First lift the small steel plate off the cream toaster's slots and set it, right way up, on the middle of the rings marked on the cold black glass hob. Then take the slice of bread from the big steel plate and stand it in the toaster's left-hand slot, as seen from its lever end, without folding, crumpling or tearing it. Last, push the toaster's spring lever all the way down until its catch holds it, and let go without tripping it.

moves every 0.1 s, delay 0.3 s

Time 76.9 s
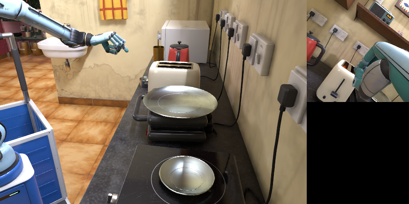C526 R458576556571571498571429499024t521535638i519593653m506563627r487549610l475543590e345510470

Ri504504499r501513498l501515494
Rl500507496
hold
Rl499506497
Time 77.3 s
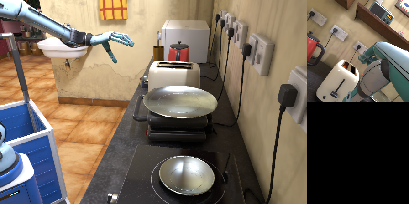C526 R458576556571571498571429499114t518488647i524621649m505622649r485623645l466617625e345510470

hold
hold
hold
hold
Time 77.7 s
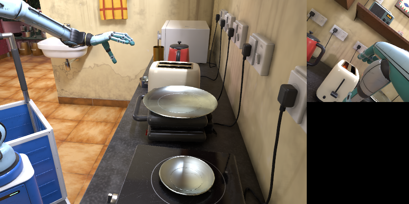C526 R458576556571571498571429499114t518488647i525622649m505624649r485625645l467621623e345510470

hold
hold
hold
hold
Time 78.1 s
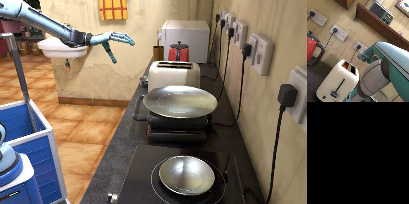C526 R458576556571571498571429499114t518488647i525622649m505624649r485625645l467623622e345510470

hold
hold
hold
hold
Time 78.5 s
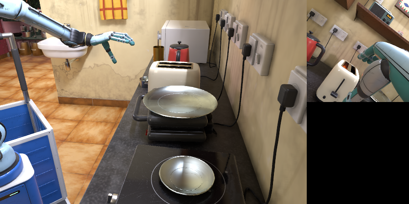C526 R458576556571571498571429499114t518488647i525622649m505624649r485625645l467623622e345510470

hold
hold
hold
hold
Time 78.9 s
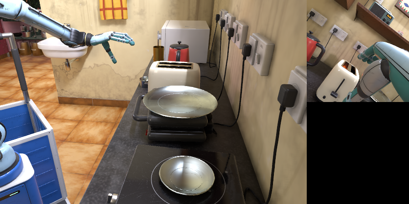C526 R458576556571571498571429499114t518488647i525622649m505624649r485625645l467623622e345510470

done
